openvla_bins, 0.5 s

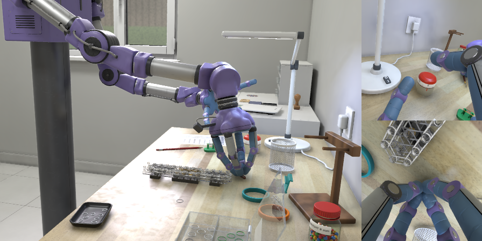R 173 142 1046, 19 98 0, 38 -8 92, 3, tips 0 -10 180, 12 1 180, -1 12 181, -12 1 180. L 212 -70 1404, 59 13 -80, -43 -79 -44, 45, tips 0 32 179, 146 0 158, 0 -32 179, -146 0 157. Camera 1130, 2 -98 -22

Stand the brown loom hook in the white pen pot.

104 121 155 128 104 122 0 128 128 128 128 129 128 129 128 128 128 128 128 128 128 128 128 128 128 58 128 128 128 128 128 128 128 128 128 128 128 128
